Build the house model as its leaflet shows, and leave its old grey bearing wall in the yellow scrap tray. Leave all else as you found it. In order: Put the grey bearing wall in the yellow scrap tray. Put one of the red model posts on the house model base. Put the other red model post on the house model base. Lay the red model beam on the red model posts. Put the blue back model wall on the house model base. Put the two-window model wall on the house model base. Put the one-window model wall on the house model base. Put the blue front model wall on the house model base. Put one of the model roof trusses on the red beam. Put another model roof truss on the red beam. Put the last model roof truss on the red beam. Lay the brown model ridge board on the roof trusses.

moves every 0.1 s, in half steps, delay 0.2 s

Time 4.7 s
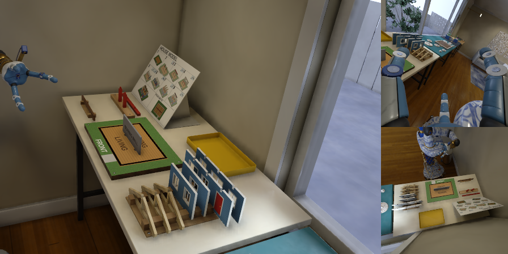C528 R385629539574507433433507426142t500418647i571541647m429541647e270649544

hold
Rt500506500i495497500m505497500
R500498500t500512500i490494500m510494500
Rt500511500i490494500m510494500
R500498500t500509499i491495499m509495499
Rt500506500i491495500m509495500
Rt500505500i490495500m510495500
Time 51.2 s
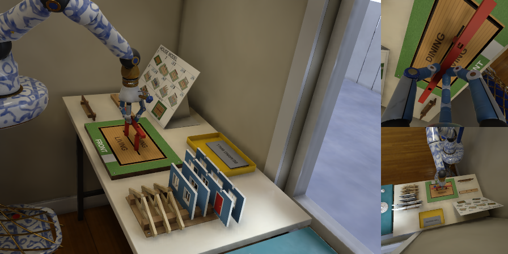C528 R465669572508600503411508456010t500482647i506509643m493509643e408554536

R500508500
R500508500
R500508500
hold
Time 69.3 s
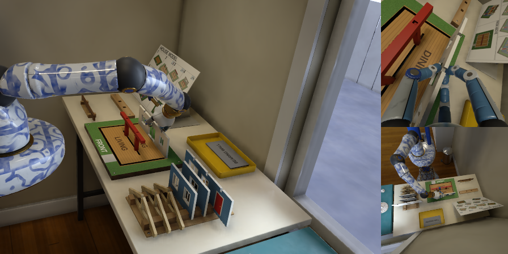C528 R489675583468571562589500546006t500484648i506505646m492505645e469591486

Rt500498500m497501500
Rt500499500i504502501m497501501
R500494500t500497500i508504501m494503502
R498478501t500498500i508504502m494504502
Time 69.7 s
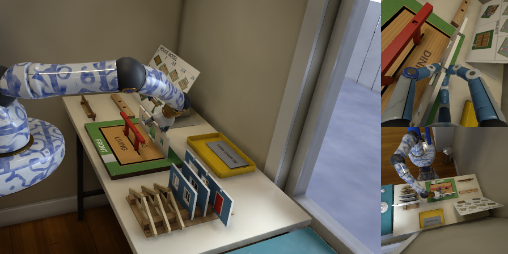C528 R489675584468571562589500546012t500481647i509507645m489506644e469591486

R499456496
R503432484499502498500m497502501
R509420467
R515426442497500499500
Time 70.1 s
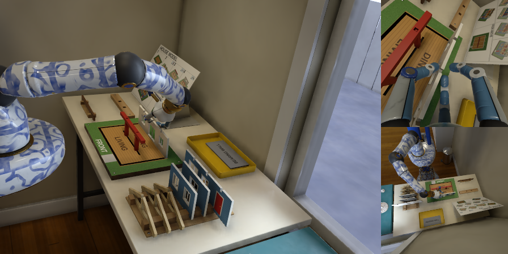C528 R488671583468571562589500546023t500479647i517510646m484510646e468587485

R523440422497500497500
R526446412497502497500
R527448410497502497500m499500500
R529452407497500497500e479468440
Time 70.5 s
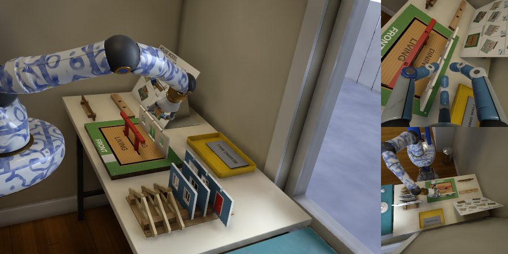C528 R493654569471573562589498545025t500479647i518511647m483510646e465574476

R530456405497500497500e479476442
R530464400497500497500
R528470401497500497500
R530476400497502499500
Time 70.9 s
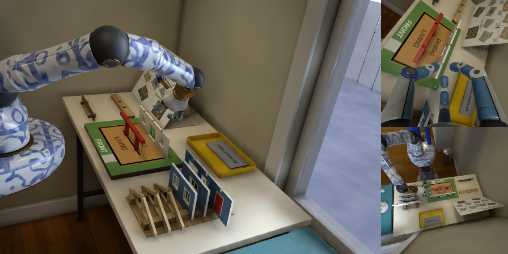C528 R499644549474576560590496543026t500479647i518511647m482510646e460566462

R532482398497502499500
R531490396497502497500
R532496398496502495500
R532502399
